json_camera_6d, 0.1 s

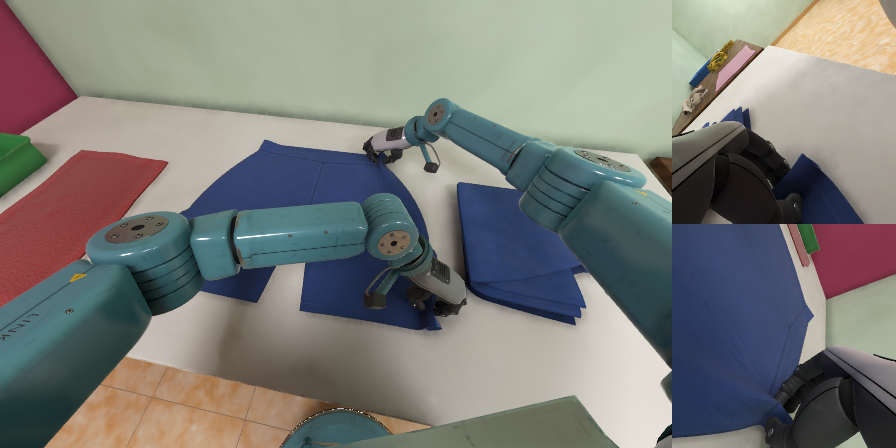R 128 -178 741, 4 23 97, -96 -24 10, 15, tips 16 37 120, 21 64 123, 4 70 123. L 165 150 486, -1 62 79, -98 -15 11, 14, tips 16 -37 120, 21 -62 123, 4 -71 123. Base. Head -10 52. Camera 1288, 0 -62 -79
{"right": {"position": [0.128, -0.178, 0.741], "rotation": [-0.259, 0.943, -0.211, -0.965, -0.243, 0.100], "gripper": 0.015, "thumb": [0.016, 0.037, 0.120], "index": [0.021, 0.064, 0.123], "middle": [0.004, 0.070, 0.123]}, "left": {"position": [0.165, 0.150, 0.486], "rotation": [-0.189, 0.772, -0.606, -0.982, -0.152, 0.112], "gripper": 0.014, "thumb": [0.016, -0.037, 0.120], "index": [0.021, -0.062, 0.123], "middle": [0.004, -0.071, 0.123]}, "base": [0.000, 0.000, 0.000], "head": [-0.173, 0.906]}

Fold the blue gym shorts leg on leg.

{"right": {"position": [0.126, -0.178, 0.743], "rotation": [-0.260, 0.942, -0.213, -0.964, -0.241, 0.108], "gripper": 0.000, "thumb": [0.017, 0.049, 0.117], "index": [0.021, 0.054, 0.120], "middle": [0.004, 0.062, 0.122]}, "left": {"position": [0.163, 0.151, 0.486], "rotation": [-0.189, 0.771, -0.609, -0.982, -0.148, 0.118], "gripper": 0.000, "thumb": [0.017, -0.049, 0.117], "index": [0.020, -0.053, 0.120], "middle": [0.004, -0.062, 0.122]}, "base": [0.000, 0.000, 0.000], "head": [-0.173, 0.906]}
